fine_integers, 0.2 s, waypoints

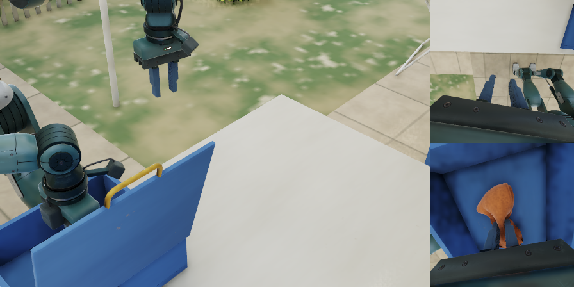R 484 5 69, 1 0 -100, 100 1 1, 13. L 308 352 159, -1 0 -100, -20 -98 0, 30. Base. Camera 1096 -268 768, -57 56 -61, 70 71 0
48389,471,6920,22075,22292,80,1255,30777,35192,15886,31233,-3115,-89,2991,0,0,0

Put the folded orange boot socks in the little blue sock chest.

48375,485,5098,22066,22284,107,924,30753,35171,15863,31232,-3116,-91,2991,8,20,0
